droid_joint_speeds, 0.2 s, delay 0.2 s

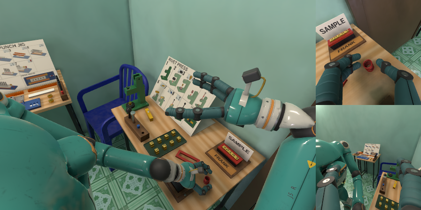R joints 52 38 12 100 -52 92 -128, 400 -148 453, -22 97 -7, 97 23 3, 126, tips 0 -75 146, 12 74 147, -12 74 147. L joints 47 -8 -50 73 -10 -50 109, 494 -240 33, 67 -49 -56, -71 -65 -28, 35, tips 0 27 146, 12 -25 147, -12 -25 147. Torso joints 469. Base. Camera 130 -312 670, 56 54 -63, 70 -72 0

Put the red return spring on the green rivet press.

[0.00, 0.00, 0.00, 0.00, 0.00, 0.00, 0.00, 0.00, 0.000, 0.000, 0.000, 0.000, 0.000, 0.000, 0.000, 0.000, 0.000, 0.00, 0.00, 0.00, 0.00, 0.00, 0.00, 0.00, 0.81, 0.000, -0.030, 0.000, 0.000, 0.028, -0.002, 0.000, 0.031, 0.000, 0.000, 0.000, 0.000, 0.00]
